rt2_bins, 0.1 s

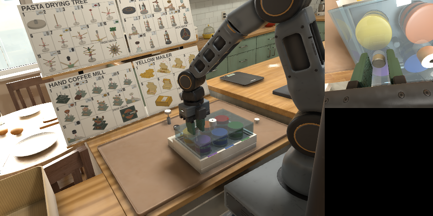R 400 129 130, 0 0 -100, 1 -100 0, 29. Base. Camera -220 528 552, 83 -38 -41, -46 -88 -13

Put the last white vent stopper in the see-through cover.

0 128 124 137 128 128 127 158 128 128 128
